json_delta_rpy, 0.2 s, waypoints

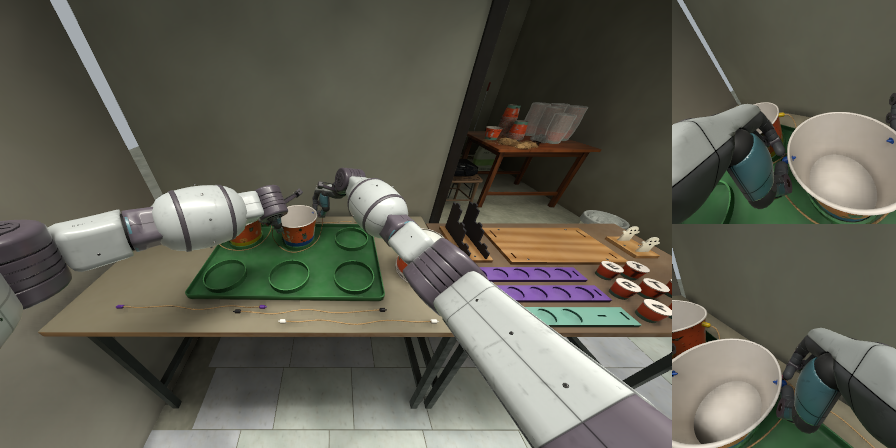R 1031 84 904, -3 34 -94, 94 32 8, 3, tips 21 42 132, 27 74 135, 9 56 79. L 919 236 909, 28 -10 -95, -65 -76 -11, 3, tips 22 -41 133, 27 -74 136, 9 -56 79. Base. Head 0 35. Camera 223 0 1412, 82 0 -57, 0 -100 0

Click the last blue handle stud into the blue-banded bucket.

{"right": {"position": {"x": 4.0, "y": -8.0, "z": 21.0}, "rotation": {"roll": 0.0, "pitch": -0.1, "yaw": 0.0}, "grip": 0.10, "thumb": {"thumb_x": 2.0, "thumb_y": -6.0, "thumb_z": 1.0}, "index": {"index_x": -1.0, "index_y": 6.0, "index_z": 0.0}, "middle": {"middle_x": 0.0, "middle_y": -1.0, "middle_z": 10.0}}, "left": {"position": {"x": -6.0, "y": 6.0, "z": 21.0}, "grip": 0.10, "thumb": {"thumb_x": 2.0, "thumb_y": 6.0, "thumb_z": 0.0}, "index": {"index_x": -0.4, "index_y": -7.7, "index_z": -0.7}, "middle": {"middle_x": 0.0, "middle_y": 2.0, "middle_z": 9.0}}, "base": {"forward": -0.1, "left": 0.0, "turn_left": 0.0}}
